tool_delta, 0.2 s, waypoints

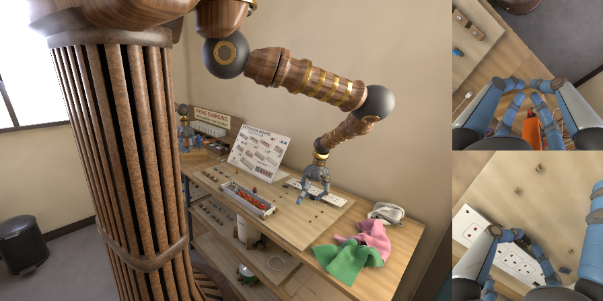R 458 635 938, -4 100 -4, -67 0 74, 32, tips 0 -26 179, 146 0 158, 0 26 179, -143 0 161. L -282 547 1369, 0 100 0, -76 0 -65, 24, tips 0 22 179, 21 0 179, 0 -21 179, -22 0 179. Camera 677, 0 37 93, 100 0 0

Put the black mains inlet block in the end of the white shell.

R500500500500500500485t500508500i498500501m500493500r496500497 L500500500500500500501t500500500i500500500m500500500r500500500
